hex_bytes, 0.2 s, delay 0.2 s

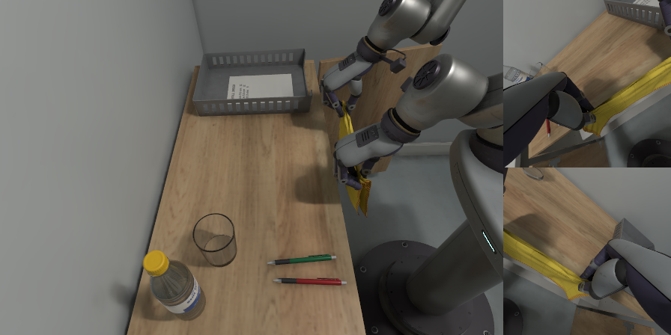R 195 523 597, 16 99 -1, -98 16 6, 0, tips 16 38 137, 23 53 138, 6 54 137, -12 52 134. L 186 519 387, 18 98 -1, 98 -18 -7, 0, tips 17 -40 138, 23 -56 138, 6 -56 138, -12 -52 134. Camera 603, -6 78 63, 100 7 0

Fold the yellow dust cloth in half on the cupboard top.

8058D57FF83680A7FFFFF8008008008008008008008008008008008007F87298027BC7FA801FFF800800800800800800800800800800800800
